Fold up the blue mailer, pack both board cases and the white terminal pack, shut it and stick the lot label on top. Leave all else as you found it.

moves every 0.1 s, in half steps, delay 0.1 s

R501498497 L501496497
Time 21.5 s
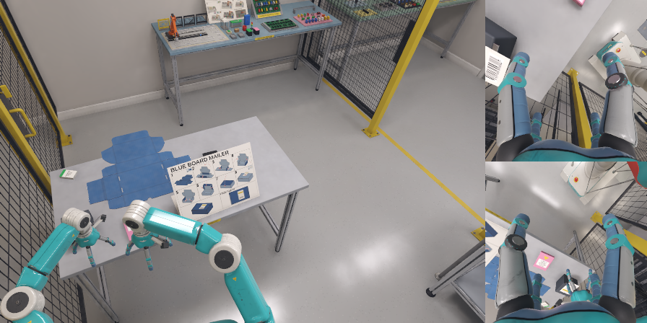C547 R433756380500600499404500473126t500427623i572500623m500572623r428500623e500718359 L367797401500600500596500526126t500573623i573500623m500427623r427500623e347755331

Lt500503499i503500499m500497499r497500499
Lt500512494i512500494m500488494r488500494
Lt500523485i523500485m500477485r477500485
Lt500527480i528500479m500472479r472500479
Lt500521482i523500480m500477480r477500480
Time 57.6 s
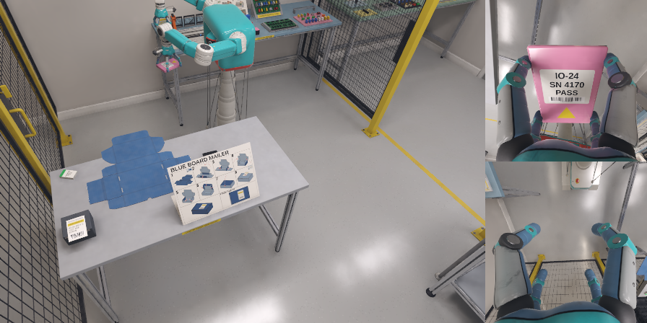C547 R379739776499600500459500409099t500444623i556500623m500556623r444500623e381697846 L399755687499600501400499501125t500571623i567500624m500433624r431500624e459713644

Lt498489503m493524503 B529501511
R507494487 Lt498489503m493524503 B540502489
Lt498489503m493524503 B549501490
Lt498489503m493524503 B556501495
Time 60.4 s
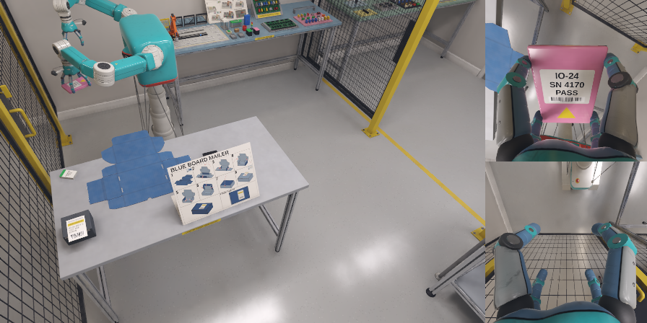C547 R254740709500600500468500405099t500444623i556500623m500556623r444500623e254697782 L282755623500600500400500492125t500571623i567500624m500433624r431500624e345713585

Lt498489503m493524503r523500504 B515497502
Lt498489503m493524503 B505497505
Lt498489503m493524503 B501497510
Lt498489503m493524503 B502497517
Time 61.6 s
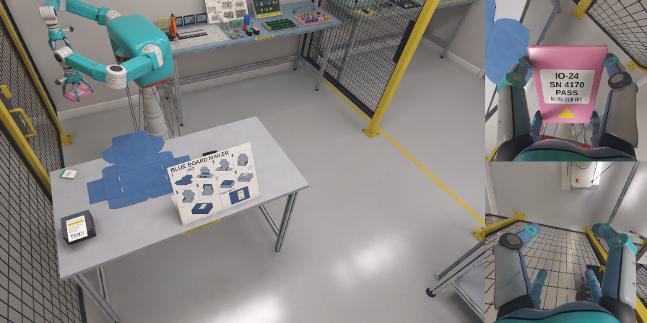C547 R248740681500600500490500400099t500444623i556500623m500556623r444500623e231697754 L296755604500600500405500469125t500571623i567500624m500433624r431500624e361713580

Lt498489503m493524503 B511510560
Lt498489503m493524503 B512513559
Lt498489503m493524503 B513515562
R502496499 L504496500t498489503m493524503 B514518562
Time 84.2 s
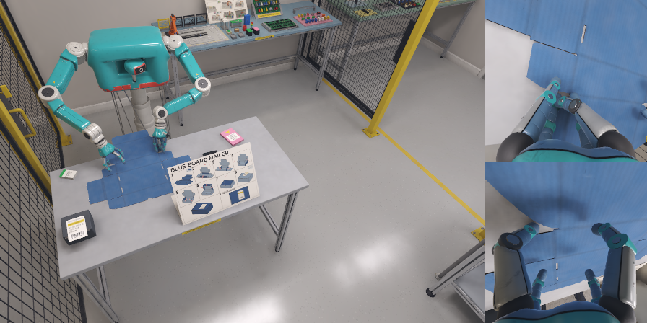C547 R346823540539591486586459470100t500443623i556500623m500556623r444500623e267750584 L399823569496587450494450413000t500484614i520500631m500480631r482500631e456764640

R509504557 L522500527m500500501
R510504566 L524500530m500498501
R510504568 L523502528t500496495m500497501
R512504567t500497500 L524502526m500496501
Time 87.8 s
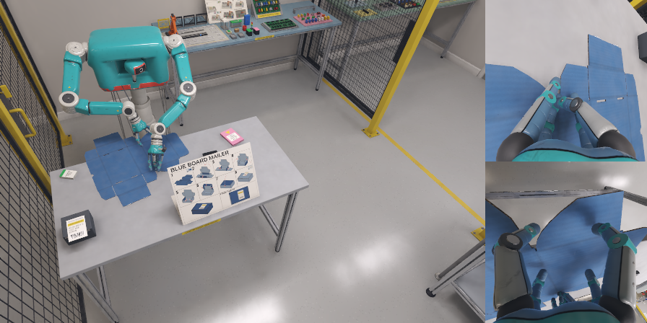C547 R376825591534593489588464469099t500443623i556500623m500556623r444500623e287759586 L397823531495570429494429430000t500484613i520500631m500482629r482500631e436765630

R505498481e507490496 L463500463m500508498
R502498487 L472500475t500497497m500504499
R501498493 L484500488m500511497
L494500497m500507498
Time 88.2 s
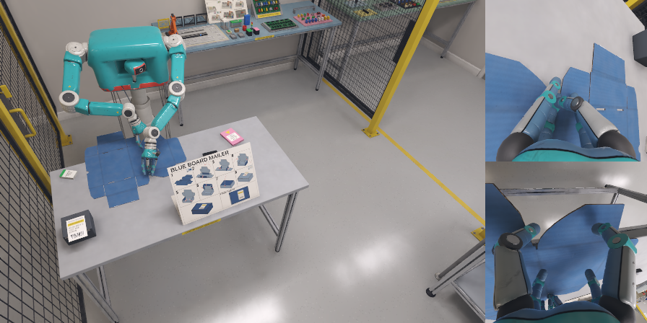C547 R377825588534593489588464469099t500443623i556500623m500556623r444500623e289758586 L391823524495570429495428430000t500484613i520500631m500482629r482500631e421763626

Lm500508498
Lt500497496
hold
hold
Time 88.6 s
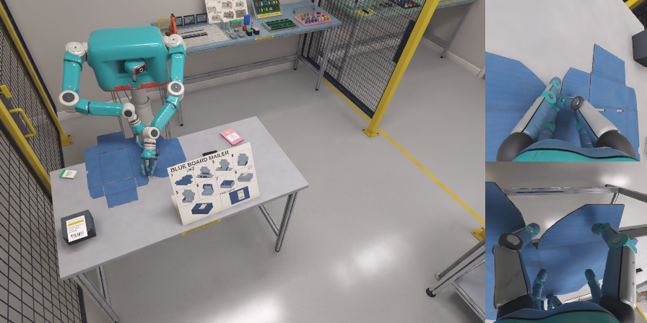C547 R377825587534593489588464469099t500443623i556500623m500556623r444500623e288758586 L390823524495570429495428430000t500485613i520500631m500482630r482500631e419762626

Lm500508498
hold
Lm500508497
Lm500509497
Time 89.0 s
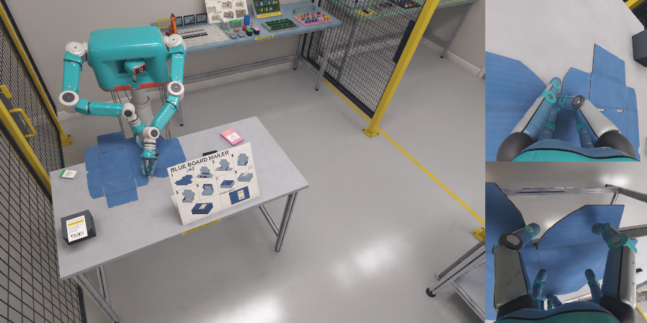C547 R377825587534593489588464469099t500443623i556500623m500556623r444500623e288758586 L390823524495570429495428430000t500485613i520500631m500483630r482500631e419762626

R500498500
Lt500497496m500508499
R492478498 L495484512502500499500
R480448493 L491462528504500500500t500496495m500509499
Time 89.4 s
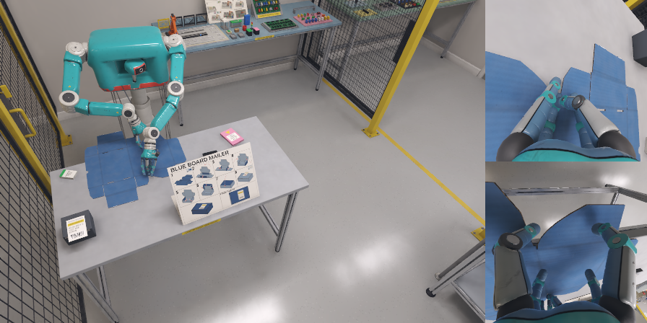C547 R377825587534593489588464469099t500444623i556500623m500556623r444500623e288758586 L390823524495570429495428430000t500486613i520500631m500483630r482500631e419762626

R457444481 L488462544507500501500t500496496m500499500e561486502
R433470467499500498500 L486488552509500500500m500495500e543496508
R417490455 L488512539t500496496m500495500
R413496452499500498500 L494522517504500500500m500496500
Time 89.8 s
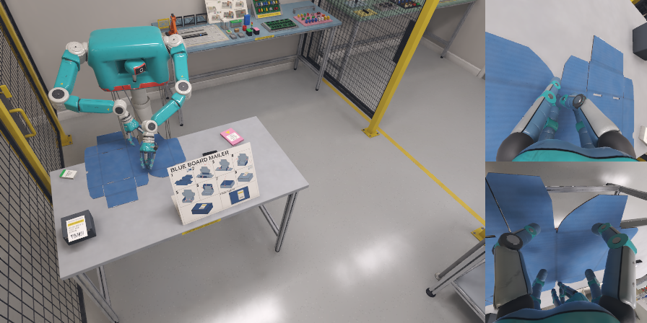C547 R366817582535593488588463469099t500444623i556500623m500556623r444500623e279752583 L388819533495574432495432427000t500487613i520500631m500478632r482500631e430761627

R416498453 L498516505t500497497m500497500
R416498453 L499506503m500496499
R415498451499500498500 Lt500497497
R415496451 Lm500495499
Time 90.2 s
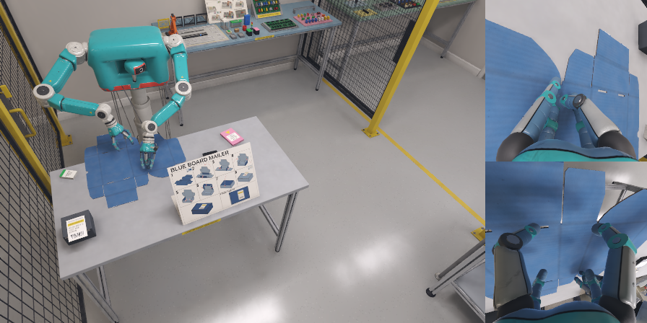C547 R348817571535593487588462470099t500444623i556500623m500556623r444500623e261748585 L388822535495574433495433426000t500486612i520500631m500480631r482500631e430763628

R416496453e436474517
R416496453499500498500e442474519 Lt500497499m500498500
R416496453e446478521 Lt500497499m500499501
R413496452e449482524 Lt500496499m500501501
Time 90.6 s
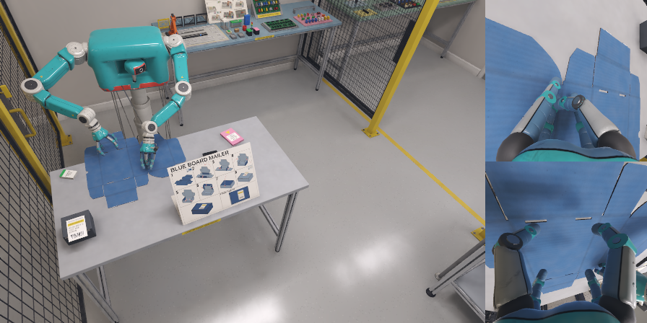C547 R330816561537592487587461470099t500444623i556500623m500556623r444500623e247743589 L388822535495575433495433426000t500483611i520500631m500480629r482500631e430763628

R416496453501500497500e454482524 Lt500496498
R416496453 Lm500502500
R419502454
R423508456499500498500
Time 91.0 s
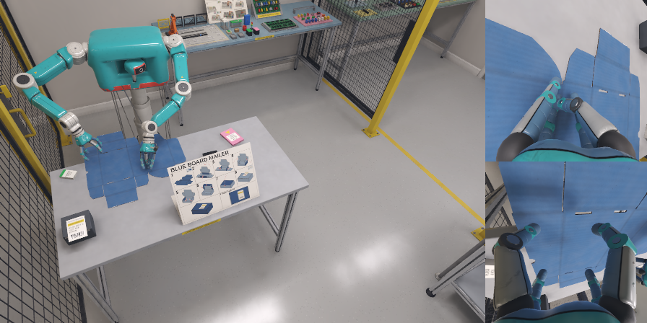C547 R312816550538592487586460470099t500444623i556500623m500556623r444500623e236740594 L388822535495574433495433426000t500482612i520500631m500480630r482500631e430763628

R449526471 Lt500497498
R484544488 Lm500503500
R505540502 Lt500497497m500503499
R504518503 Lt500498497
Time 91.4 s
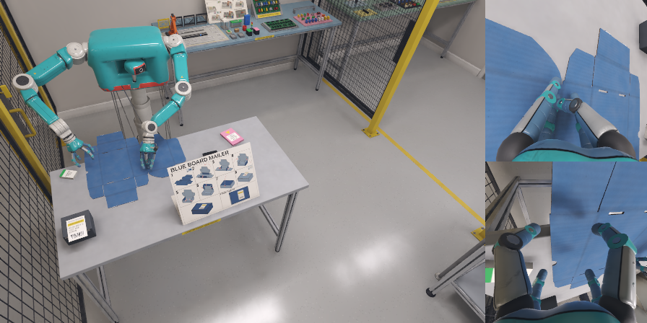C547 R303823545539591487586459470099t500444623i556500623m500556623r444500623e234742596 L388822534495574433495433426000t500482612i520500631m500480630r482500631e430763628

Lt500498498
Lm500504499
R501498502 Lt500498498
R504498503 L500502500t500499498
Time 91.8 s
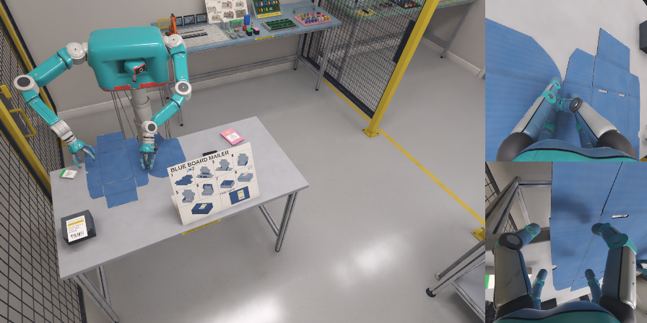C547 R304825545539591487586459470099t500444623i556500623m500556623r444500623e234744596 L388822535495575433495433426000t500482612i520500631m500480630r482500631e430763628

R506500503 L500508500m500504499
R509500504 Lm500504499
R513500507 L500506500t500497498m500497501
R514500520 Lt500498498m500503499
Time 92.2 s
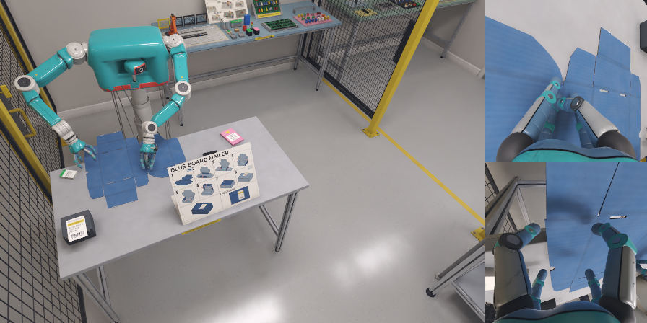C547 R305825546539591487586459470099t500444623i556500623m500556623r444500623e235744596 L387823535495574433495433426000t500483612i520500631m500482629r482500631e429763628

R512500542 Lm500498500
R514500561 Lm500505498
R518498573 Lt500499499m500506498
R522498580e487496510 L499504503m500507498
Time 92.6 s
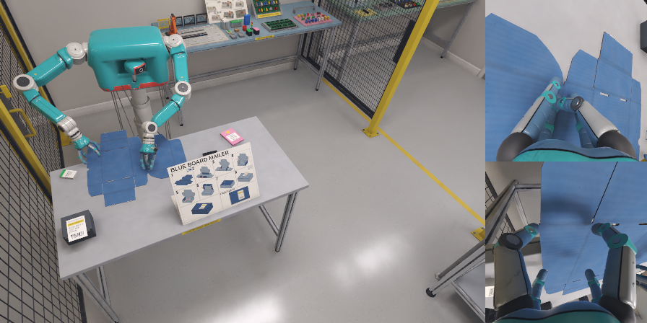C547 R308825556539591486586459470099t500443623i556500623m500556623r444500623e233744597 L388823534495574433495433426000t500483611i520500631m500482628r482500631e429763628

R525498578e492502507 Lt500498498m500508498
R529498576500500500500e497508504 Lt500499499m500510497
R533500575 Lt500497497m500511497
R538498575t500501500 Lt500499499m500507498
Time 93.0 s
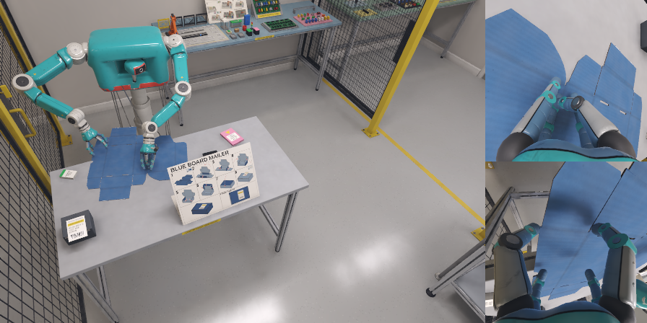C547 R314825572538591486586459470100t500443623i556500623m500556623r444500623e231744599 L388823535495574433495433426000t500484612i520500631m500483628r482500631e429763628

R540498571 Lt500497497m500499501
R543498568 Lt500500499m500495502
R545500569 Lt500497497m500493502
R549498567 Lt500498498
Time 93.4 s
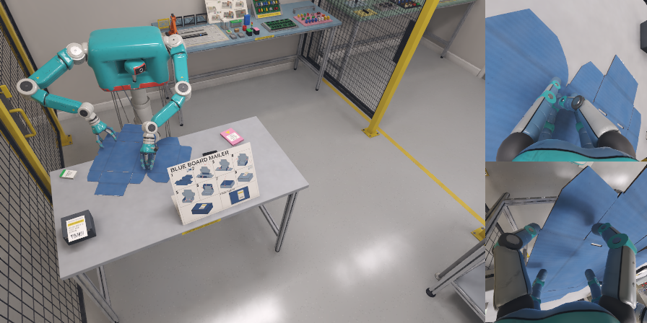C547 R323825587539591487586459470099t500444623i556500623m500556623r444500623e234750598 L388823534495574433495433426000t500485612i520500631m500483629r482500631e429763628

R551498563
R556498558
R557500557 L498504501t500497497
R559500556 Lm500494502
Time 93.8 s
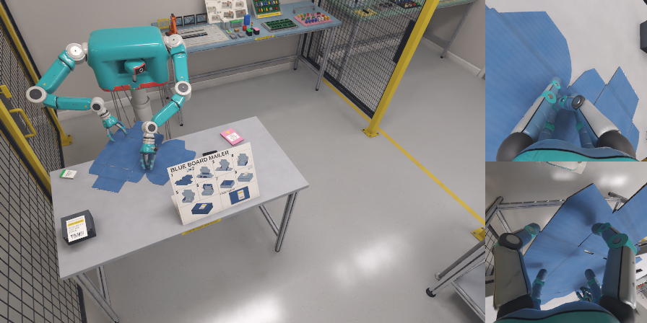C547 R334825600539591487586459470099t500444623i556500623m500556623r444500623e242760597 L388823534495574433495433426000t500485612i520500631m500482629r482500631e430763628

R563498554
R566498548
R567498545e582536495
R570498543e586530498 Lt500497498m500495502
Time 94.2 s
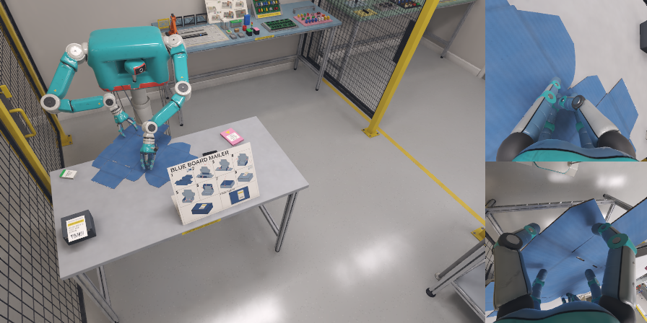C547 R348825611539591487586459470099t500443623i556500623m500556623r444500623e256770596 L388823534495574433495433426000t500485612i520500631m500482629r482500631e429763628

R571498540 Lt500498498
R552498528 Lt500497498
R523498512 Lt500498498m500493502
Rt500502501 Lt500496497m500493502
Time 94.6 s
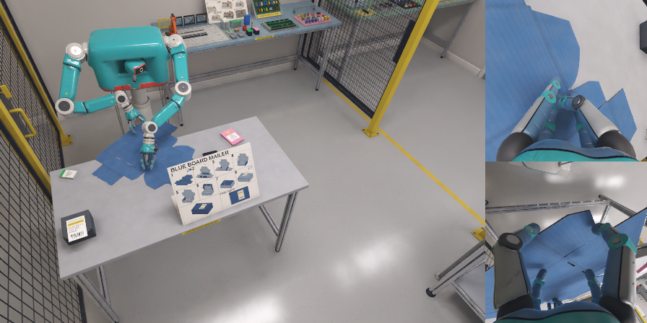C547 R360825618538591487586459470099t500444623i556500623m500556623r444500623e273776596 L388823534495574433495433426000t500485612i520500631m500483630r482500631e429763628

Lt500497497m500494502
Lm500495502
Lt500499498
Rt500501500 Lt500497497m500496500
hold
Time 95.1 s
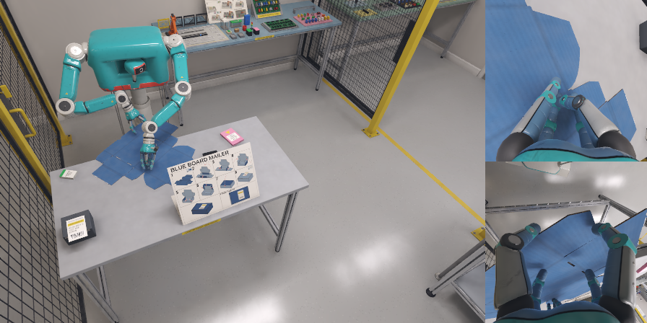C547 R360825618539591487586459470099t500444624i556500623m500556623r444500623e274776596 L388823534495574433495433426000t500486613i520500631m500483630r482500631e429763628

Lt500495496
Lt500496496m500494501
Rt500501499 Lt500497497m500492503
Lm500493503
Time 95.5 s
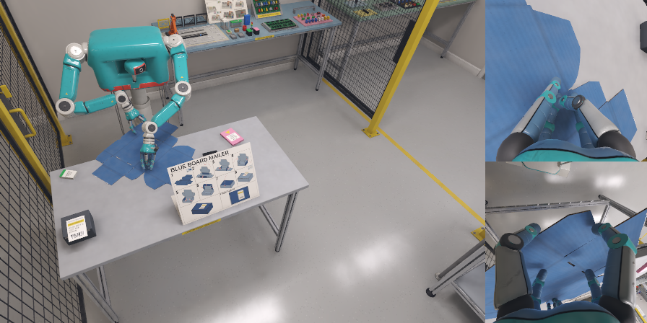C547 R360825618539591487586459470099t500444624i556500623m500556623r444500623e273776596 L388823534495574433495433426000t500485612i520500631m500483629r482500631e429763628

R505498502 Lt500498498m500499500
R519498510498496501500
R538498518497494499500 L497506504t500497497m500500498
R556498526499492498500 Lm500497500
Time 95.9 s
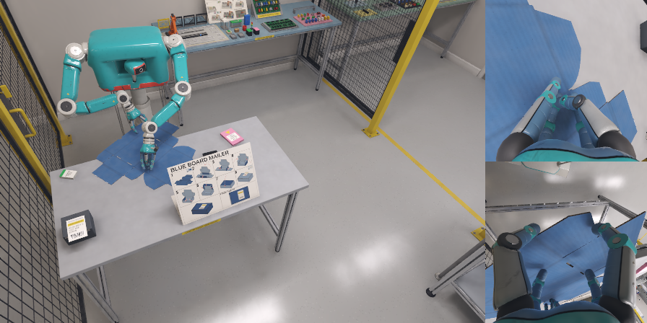C547 R363825620539591487587459471099t500444623i556500623m500556623r444500623e276777596 L388823534495574433495433426000t500486612i520500631m500483629r482500631e429763628

R567496529501490497500 L497502504m500493502
R570496527499490498500 L497502504m500497501
R569496525499490498500t500501501 L498502505t500497498m500495501
R570496523499490498500e566494511 Lm500489502
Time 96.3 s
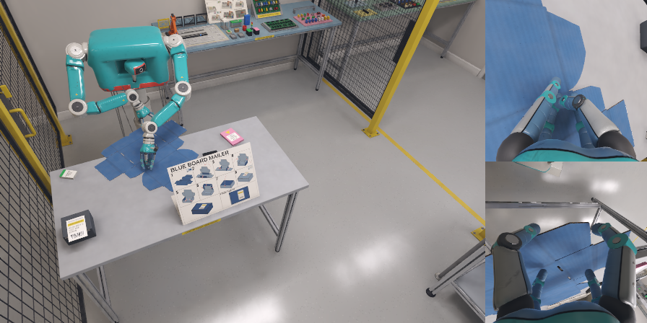C547 R377825625541591489588458477099t500444623i556500623m500556623r444500623e289779598 L387823535495574433495433426000t500485612i520500631m500483629r482500631e429763628

R570496518499490498500e563490510 L497502504m500494502
R569498516499490498500e561492514 L497502504m500495502
R569496512501490497500e557492516 L497504506
R569496509501490497500e555490517 Lm500495501
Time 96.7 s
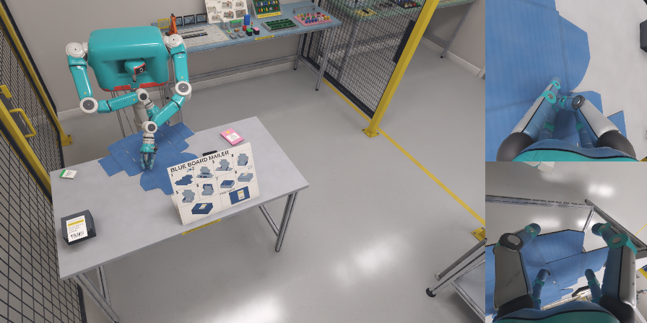C547 R392825629542590492589457484099t500444623i556500623m500556623r444500623e303777601 L387823535495574433495433426000t500484612i520500631m500482629r482500631e430763628

R570496506499490498500e556486519 Lt500500499
R570496502499490498500 Lt500499499m500494501
R568496498501490497500 Lt500498498
R554496497501492497500
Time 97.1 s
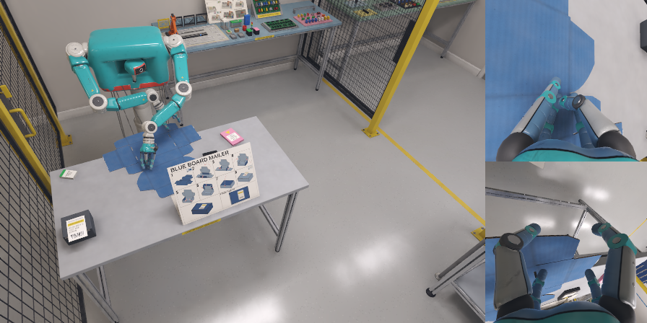C547 R407825630544590495589456491099t500444623i556500623m500556623r444500623e315774605 L387823535495574433495433426000t500485611i520500631m500483628r482500631e430764628

R537496497 Lt500498499
R518498499499498498500
Lt500498499m500495501
Lm500497501
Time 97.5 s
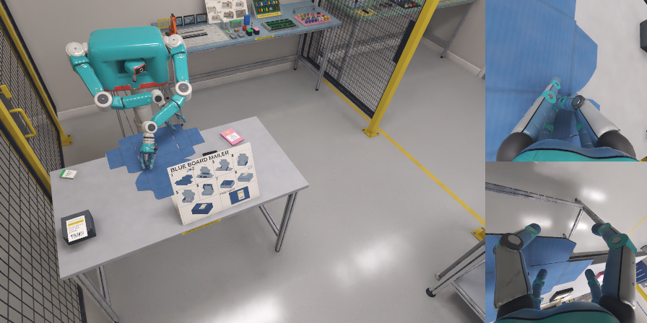C547 R414825630545589497589455493099t500444624i556500623m500556623r444500623e322772608 L387823535495574433494433426000t500484611i520500631m500482628r482500631e430764628

Rt500500499 Lt500498499m500498501
R496492500 L499494503m500500501
R477476499501502502500 L505462504503498501500m500502500
R457462492503504505500 L514436508505494504500t500499499m500504499
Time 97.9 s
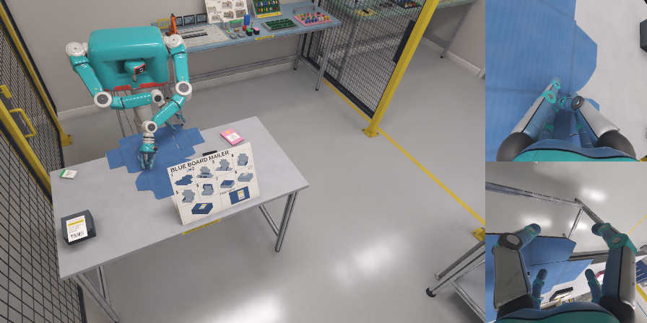C547 R414824630545589497589455493099t500444623i556500623m500556623r444500623e321772608 L387822536495575434495433426000t500484612i520500631m500480629r482500631e430764628

R443472480502506508500 L527448519511486508500t500498499m500498500
R435488466504508511500 L539480533519480513500m500496500
R432496460505510513500t500500501 L544498542522476515500t500499500
R431496459504510511500 L546500545525474516500t500498499
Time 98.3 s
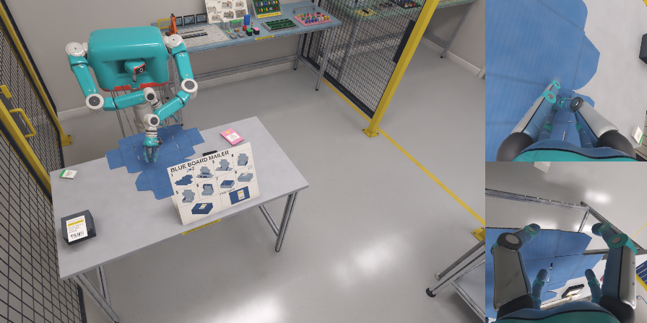C547 R401819624539592497591461487099t500444623i556500623m500556623r444500623e313771602 L394814541497581441508441420000t500482611i520500631m500478629r482500631e438760629

R432494460506510510500e446490469 L544500546524474514500t500498499m500499500
R430492461507510512500 L543500547522474515500t500497499m500501500
R430492461505508513500 L544502549522474515500t500497499m500502501
R431494463505508513500 L542502550524474514500t500497499m500503501
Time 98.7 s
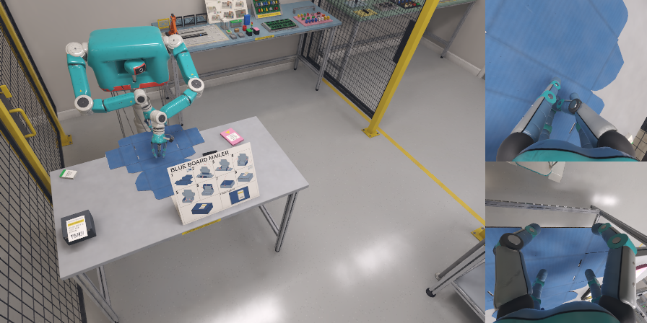C547 R386819615531595498593469479099t500444624i556500623m500556623r444500623e302770595 L404815551497589455530458414000t500480611i520500631m500476629r482500631e447760632

R431492463504510511500 L537500553524476514500
R430490461504510511500 L532500553524476514500t500498499
R432492460507510512500 L530500557522472511500
R436494456505510513500 L528498558518470508500
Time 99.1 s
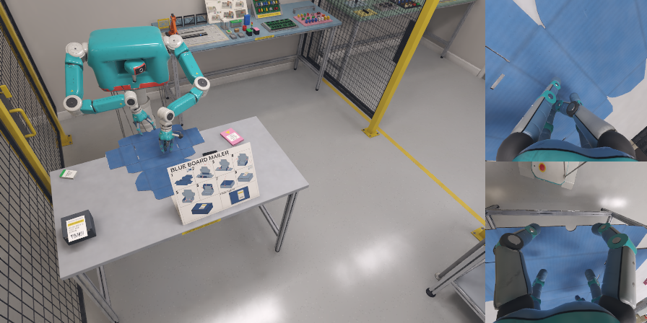C547 R371817607523597500594478472099t500444624i556500623m500556623r444500623e290768591 L411816562495595471549477416000t500479611i520500631m500475631r482500631e454761637

R448494444503512514500 L524496562518468504500
R458494434502512512500 L520494564517466502500
R470496427500512512500 L517496564517466502500
R480500424498512513500 L517498566517466502500
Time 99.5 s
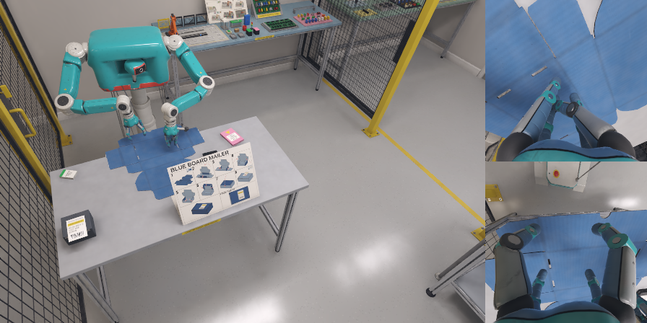C547 R360817594514599501592488463099t500444624i556500623m500556623r444500623e281764588 L416816575498598482569489429000t500479611i520500631m500475631r482500631e460762643

R486502423501512513500 L515498567516468500500
R486502423500514512500 L515496567518468499500
R486502423500512512500 L514498566519466501500t500499499
R486502430500510512500 L513498559516470500500t500499498m500504499
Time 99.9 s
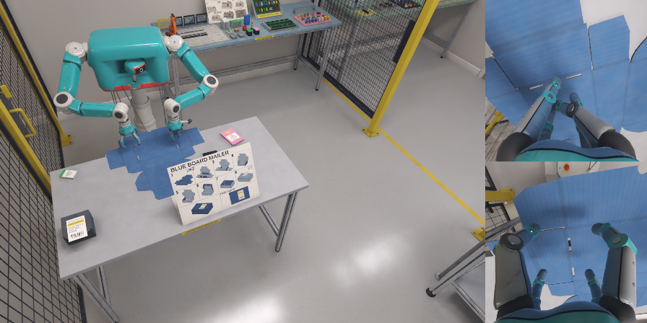C547 R356818577504600500589496455099t500444624i556500623m500556623r444500623e282760586 L420816590500600494585497447000t500479611i520500631m500475631r482500631e465764649

R493498458499506507500 L507498537509482500500
hold
Lm500503499
hold
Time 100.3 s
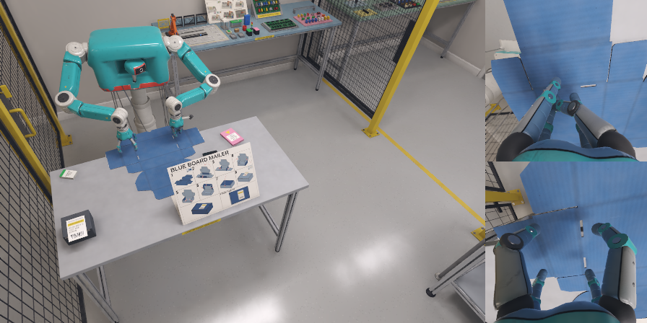C547 R355819569500600501588500452099t500444624i556500623m500556623r444500623e285758586 L421816596500600500590500457000t500480611i520500631m500476630r482500631e468765652

Lt500499499
Lt500498499
R499498503 Lt500499499
hold
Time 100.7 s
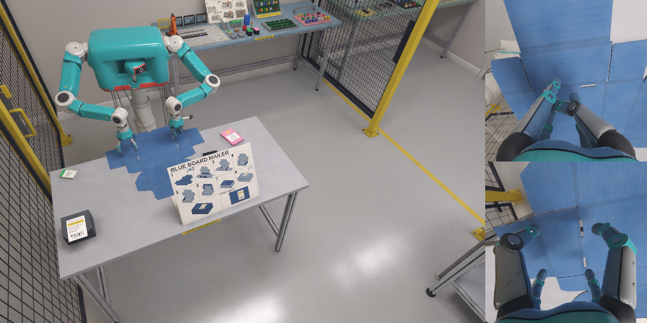C547 R355819569500600500588500452099t500444624i556500623m500556623r444500623e285758586 L421816596500600500590500456000t500479611i520500631m500476630r482500631e467765652

Lt500499499
Lt500498499
Lt500499499
Lt500499499m500502499
